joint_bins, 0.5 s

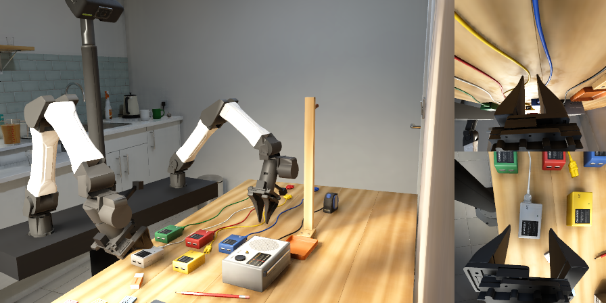R joints -5 18 120 43 61 86, 372 -204 66, 2 49 -87, 100 -2 1, 73. L joints 2 44 82 52 60 -84, 498 239 14, 2 -51 -86, 100 6 -2, 24. Camera 1178 -930 503, -57 80 -18, 82 57 -2

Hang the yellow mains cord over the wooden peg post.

128 128 128 128 128 128 248 128 126 131 123 128 129 0
